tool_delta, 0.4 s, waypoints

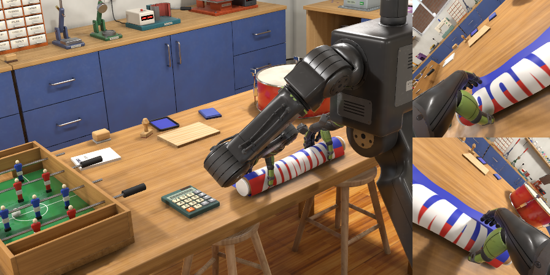R 324 818 1775, -5 100 4, -61 -6 79, 83, tips 15 -2 124, 21 96 125, 4 96 126, -12 96 121, -27 94 107. L 112 813 1610, -6 100 6, 62 9 -78, 83, tips 15 2 124, 21 -96 125, 4 -96 125, -13 -97 121, -28 -97 106. Base. Camera 851, -2 39 92, 100 6 0

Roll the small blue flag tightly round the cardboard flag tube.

R500501497474500500501t500499500i500500500m500500500r500500500l499502499 L500498501524500501499t500501500i500500500m500500500r500500500l500500500 B500500500
